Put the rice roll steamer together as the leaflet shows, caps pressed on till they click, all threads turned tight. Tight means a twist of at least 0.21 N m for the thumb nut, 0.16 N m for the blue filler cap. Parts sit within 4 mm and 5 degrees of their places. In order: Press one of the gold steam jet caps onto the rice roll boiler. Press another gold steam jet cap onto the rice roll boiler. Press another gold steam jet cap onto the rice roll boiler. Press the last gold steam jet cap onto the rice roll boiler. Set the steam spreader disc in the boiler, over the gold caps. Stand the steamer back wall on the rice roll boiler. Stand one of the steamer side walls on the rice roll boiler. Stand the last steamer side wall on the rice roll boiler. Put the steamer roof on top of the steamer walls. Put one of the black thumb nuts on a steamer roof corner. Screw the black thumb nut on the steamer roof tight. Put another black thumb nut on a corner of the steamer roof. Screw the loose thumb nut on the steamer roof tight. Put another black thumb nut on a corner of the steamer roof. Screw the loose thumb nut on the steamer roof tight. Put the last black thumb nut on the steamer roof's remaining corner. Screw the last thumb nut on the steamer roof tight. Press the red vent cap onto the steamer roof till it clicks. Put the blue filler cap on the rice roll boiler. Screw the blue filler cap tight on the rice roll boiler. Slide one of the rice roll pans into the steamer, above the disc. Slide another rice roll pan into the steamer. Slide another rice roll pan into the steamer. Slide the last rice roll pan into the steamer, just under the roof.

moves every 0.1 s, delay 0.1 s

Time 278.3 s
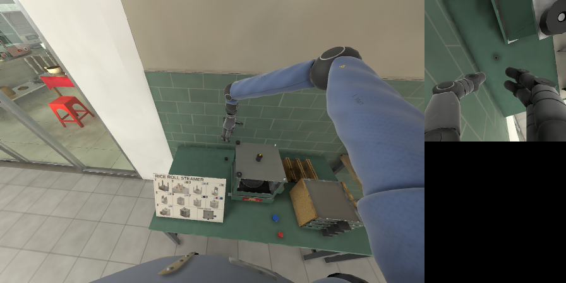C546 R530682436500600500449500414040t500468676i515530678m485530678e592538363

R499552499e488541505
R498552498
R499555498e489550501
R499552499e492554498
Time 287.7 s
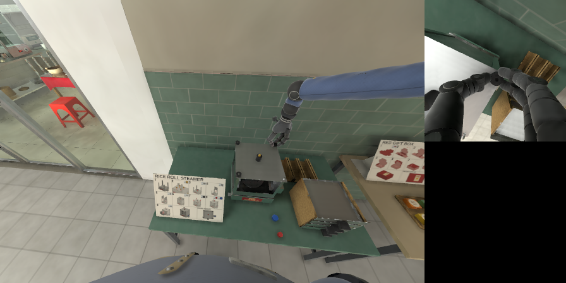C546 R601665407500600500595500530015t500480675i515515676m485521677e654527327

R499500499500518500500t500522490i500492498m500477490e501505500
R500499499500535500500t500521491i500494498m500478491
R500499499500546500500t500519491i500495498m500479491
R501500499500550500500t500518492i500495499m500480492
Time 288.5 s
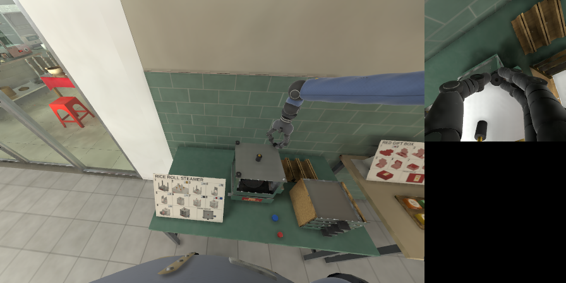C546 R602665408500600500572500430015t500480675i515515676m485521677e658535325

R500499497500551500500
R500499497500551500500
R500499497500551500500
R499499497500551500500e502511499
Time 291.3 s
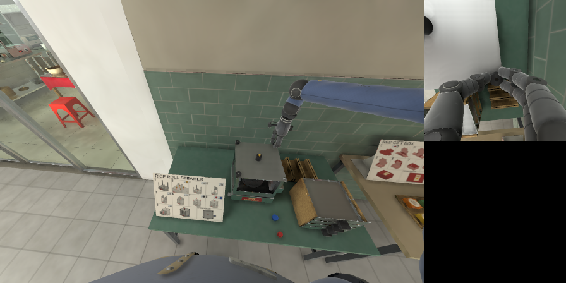C546 R601664407500600501528500596016t500480676i515515677m485521677e662550322

R501498500499498500500t500513495i500498499m500486495e500497501
R502498500t500504499i500499500m500496499e497493503
R502498500500497500500t500499500i500501500m500501500e499491501
R502498500500493500500t500498500i500503500m500503500e500491500
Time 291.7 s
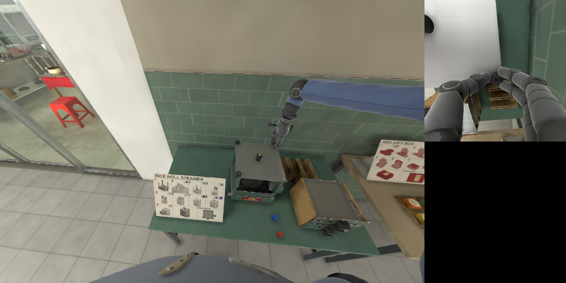C546 R601665407500600500526500596017t500478676i515515677m485521677e662549323

R502498499500479500500t500498499i500504500m500504500
R501498499500464499500t500497499i500505500m500504500e498493502
R500498499501455500500i500504500m500502500
R499498499501452500500i500503500e497489502
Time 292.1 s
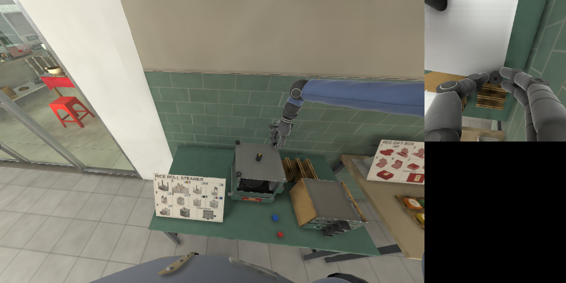C546 R602665407500600500490500599025t500475675i515519677m485525677e661545323

R499498498500450500500i500501500
R498497499500449500500t500501500
R498498499500449500500i500501500e496490503
R499499499501449500500t500500501i500504501
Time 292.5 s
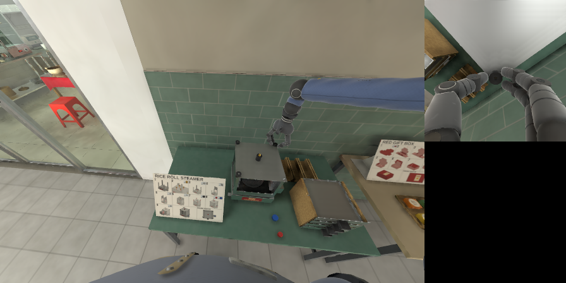C546 R602664407500600500426500567027t500474675i515521677m485525677e660540323

R499498499501450500500t500498501i500505501m500501501
R499498498500453500500
R498498499500454500500
R499499499500453500500
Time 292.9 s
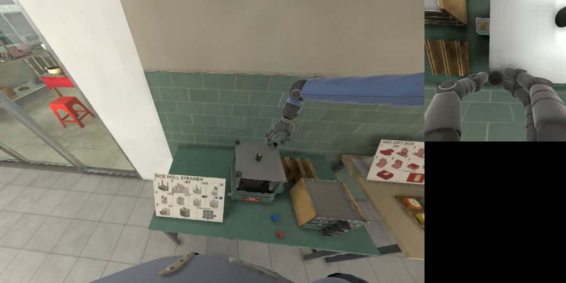C546 R602664406500600500400500502031t500473676i515525678m485526678e659536324

R499498499501450500500
R499498499501449500500e495489503
R499498498501449500500
R498498499500449500500
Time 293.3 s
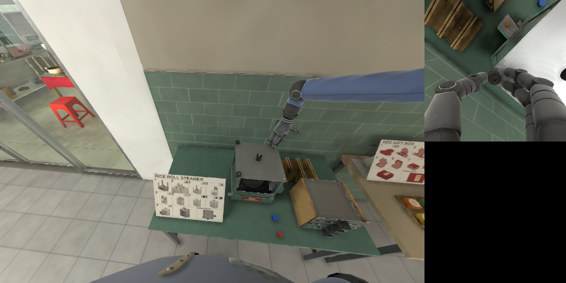C546 R602664407500600500424500435031t500473676i515526678m485526678e657532325

R498499499500449500500e493490505
R499498500501449500500
R499498499501449500500e492486504
R499499498500449500500
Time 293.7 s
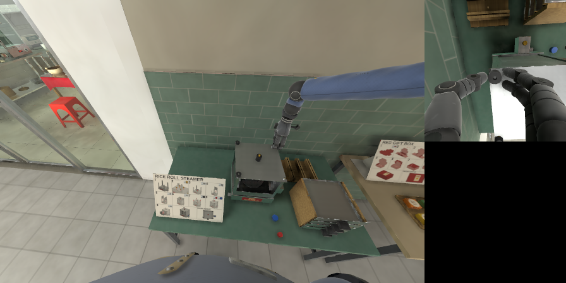C546 R602665407500600500489500401032t500472676i515526678m485526678e655527326

R499497499500449500500
R499498499501449500500
R499498499501449500500e491486504
R499499498500449500500
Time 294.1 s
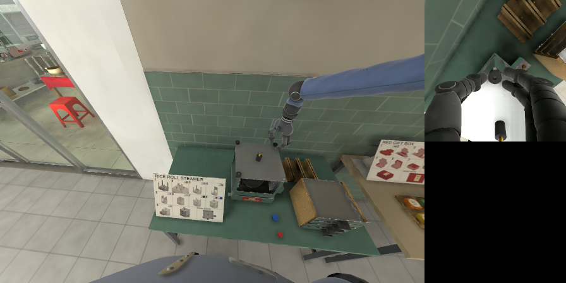C546 R602664407500600500559500420032t500472676i515526678m485526678e652520327

R498498499500449500500
R499499498500450500500e488487506
R499498499500449500500
R499497499500451501500e493493503
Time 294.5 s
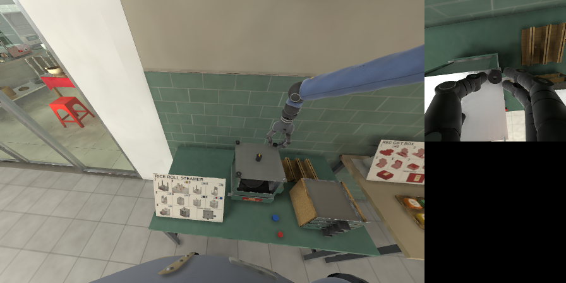C546 R602665407500600500598500481032t500472676i515526678m485526678e647514329

R499498499500457501500e506511499
R499498499501469500500e512518497
R500499499501484500500
hold
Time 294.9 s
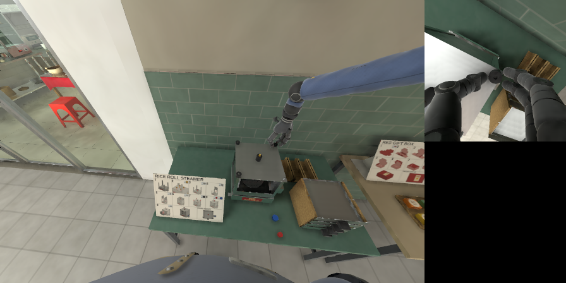C546 R602665407500600500594500535032t500472676i515526678m485526678e648514329

R498498499
hold
hold
Rt500503500i500497500m500496500
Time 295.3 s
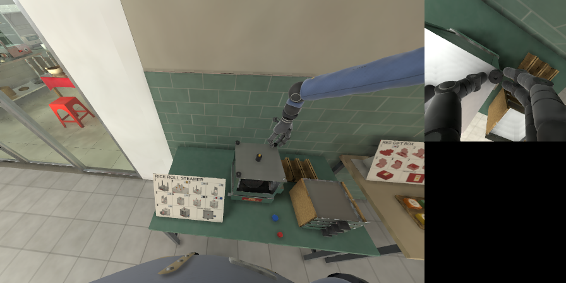C546 R602665407500600500593500537032t500472676i515526678m485526678e648515329

Rt500505500i500496500m500495500
Ri500496500m500495500
Rt500501500i500496500m500495500
Rt500499500i500496500m500495500
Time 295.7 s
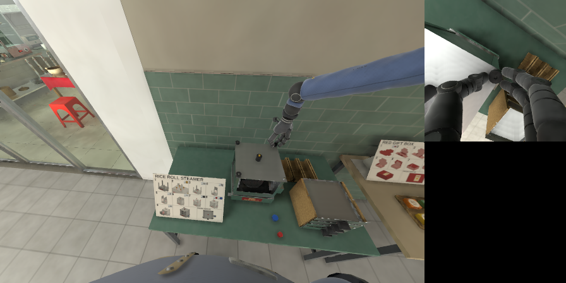C546 R602665407500600500593500536024t500475677i515522678m485521678e648515329

Ri500496500m500495500
Ri500501500m500494500
Rt500501500i500499500m500499500
Rt500508497i500495498m500495497
Rt500513496i500490497m500491496
R498499499500502500500t500511496i500492497m500492496
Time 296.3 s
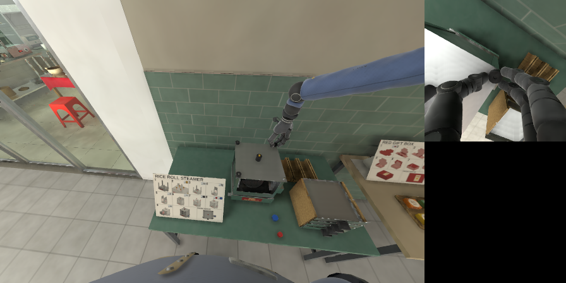C546 R602665407500600500593500536020t500476676i515520678m485517678e648515329

R498498499500517500500t500512496i500491497m500491497e507516499
R499498499500534500500t500513495i500489496m500489496
R499498499500545500500t500515494i500487495m500488495
R499498499499550500500t500519493i500485495m500486495
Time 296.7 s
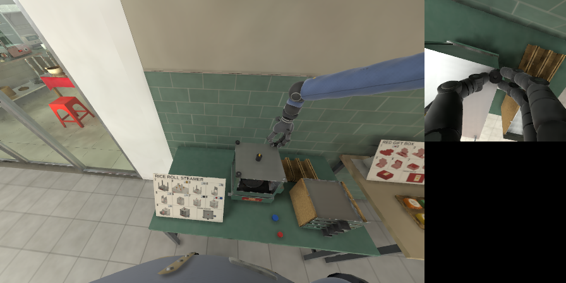C546 R602665406500600500600500505019t500477676i515519678m485516678e651519327

R499498500499552499500t500520492i500485494m500486494
R499498500500552499500
R499498499500551499500e506514498
R500497499500551500500
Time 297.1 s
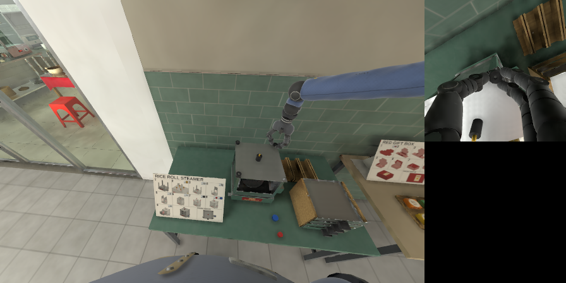C546 R602665406500600500576500435018t500477676i515519677m485515677e655526326

R500498499500552500500
R500498499500552500500
R500497499500552499500e503514500
R500497498499552499500
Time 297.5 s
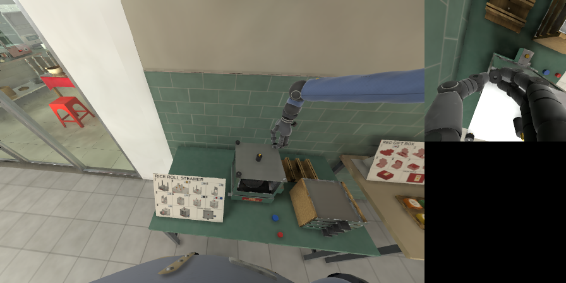C546 R602665407499600500511500401018t500477676i515518677m485515677e658532324

R500497498499551500500
R500498498500551500500e504512498
R500497497500550500500
R500497497499549500500
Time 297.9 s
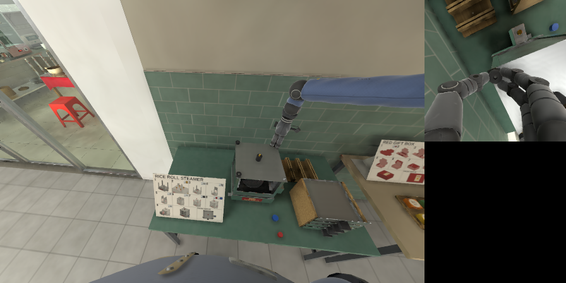C546 R601665407500600500441500420018t500477676i515519677m485515677e659537323

R500498497499549500500
R500497497499549499500e502512500
R499497496499550499500
R499497496500549500500e500509500
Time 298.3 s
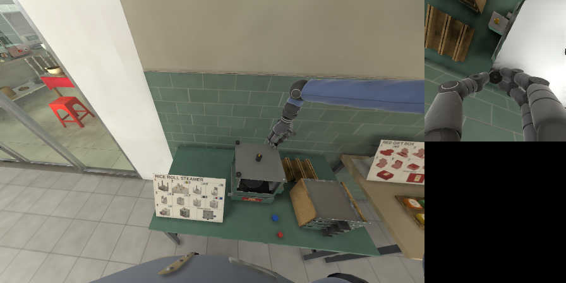C546 R602665407500600500402500479018t500477676i515519677m485515677e660543323

R499497496500549500500
R499497496499550500500
R498497497499549500500
R498497497499549500500e500510501
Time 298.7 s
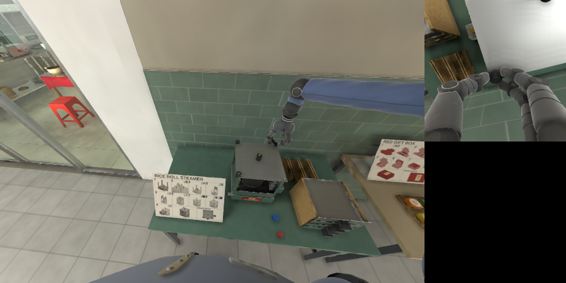C546 R602664407500600500413500549018t500477676i515519677m485516677e661545322

R497497497500549500500
R497497497500550500500
R497497497500549500500e501511499
R497497498500548500500
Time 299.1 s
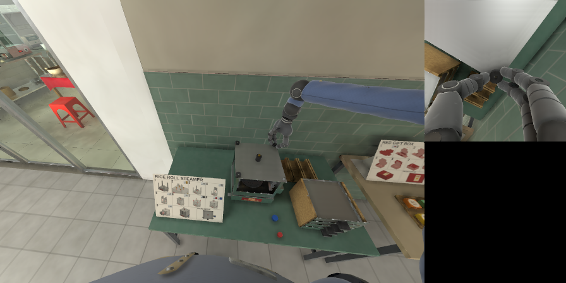C546 R602665406500600500467500594018t500478676i515520678m485516678e662551321

R497497498500544500500
R497497499499537500500e494478506
R497497499499522500500e493471507
R496496499500508500500
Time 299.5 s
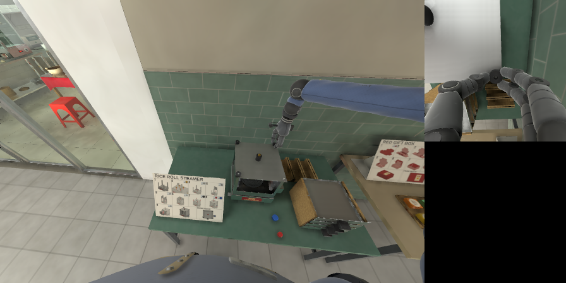C546 R602665406500600500525500597018t500478676i515519678m485516677e661549322

R497497499
hold
Rt500514495i500487496m500489496
R497497500500498500500t500505499i500496499m500496499e498495502
